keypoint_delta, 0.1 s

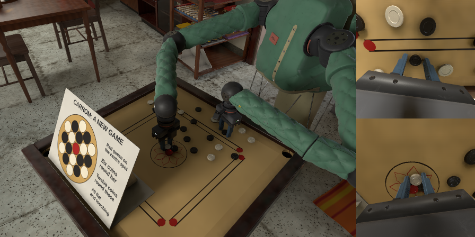R -32 807 746, 0 100 0, 70 0 71, 30. L 224 806 834, 0 100 0, -52 0 85, 42. Base. Camera 819, 1 66 75, 100 -2 0

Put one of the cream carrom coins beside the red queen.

R500501499491499491510499511 L499501500510499484490499516 B500500500
